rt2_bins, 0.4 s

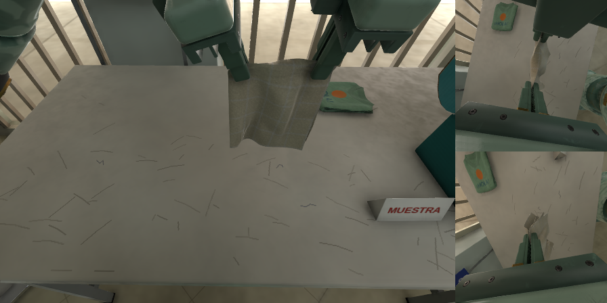R 473 -119 276, 31 3 -95, -95 0 -31, 3. L 470 -16 276, 29 -34 -89, -95 1 -31, 3. Base. Head 0 50. Camera 214 0 414, 64 0 -77, 0 -100 0

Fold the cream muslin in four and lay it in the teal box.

0 128 128 128 128 128 128 243 128 128 128 128 128 128 241 128 118 128 128 128
